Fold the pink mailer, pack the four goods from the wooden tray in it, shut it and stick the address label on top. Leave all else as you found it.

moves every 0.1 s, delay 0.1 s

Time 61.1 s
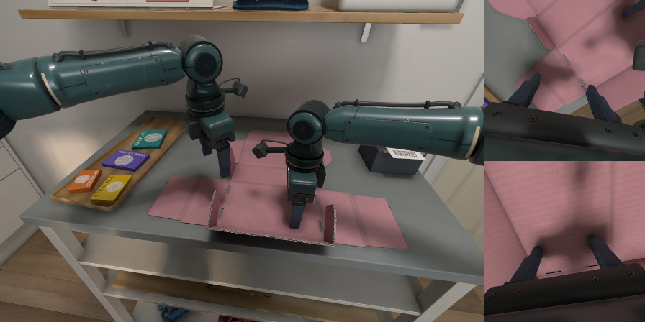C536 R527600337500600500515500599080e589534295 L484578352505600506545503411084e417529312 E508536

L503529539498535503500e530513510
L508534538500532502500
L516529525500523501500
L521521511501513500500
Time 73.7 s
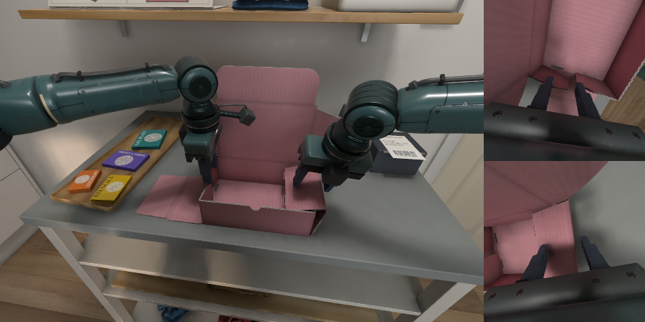C536 R535584340488593536598516493056e603517280 L480585350502599512487512402039e412534311 E508536

hold
R497504501498500501500 L497515499498500501500
R493504502497500503500
R490505503496499504500
R490504504496498505500
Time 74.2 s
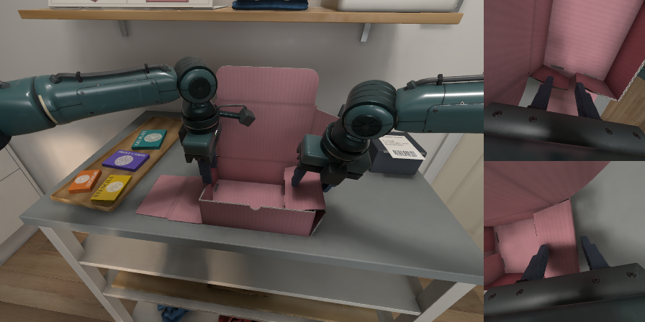C536 R533584340486593534598518492056e603518281 L480585350502599513487513402038e412534311 E508536

R491504504496499504500
R492505504496499503500
R493504503
R494503502499499502500
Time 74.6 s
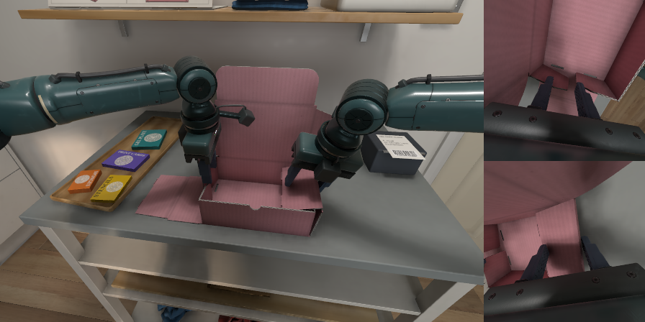C536 R530585341481594529597522492057e601520283 L480585350502599513488513402038e412534311 E508536

hold
hold
hold
R498503501 L499515499500501500500
R501503500e504499497 L499515500504501500505
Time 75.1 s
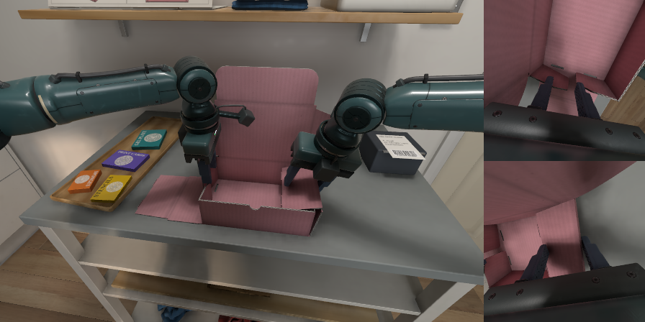C536 R530585341481594528597522492057e601521284 L480585350502599513488513402038e412534311 E508536

R502503500 L498516501505501500500
L498517501504501500500
R500501501
L498517499498501501500
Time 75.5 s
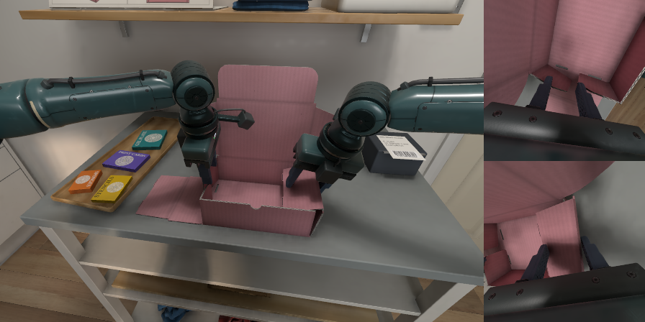C536 R531586341479594528597524492056e602521283 L480585351503597523487523404041e410534310 E508536

R498501502
R496501502
R495501502 L499517498
R495501502
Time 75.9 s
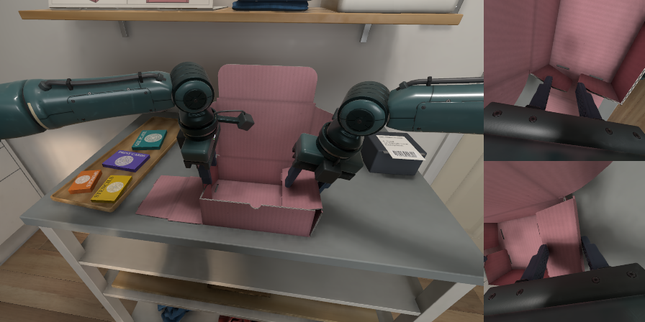C536 R530586341479594528597524493056e602521283 L480585352503597524487525404041e410534310 E508536

hold
hold
hold
R499506504500500499503
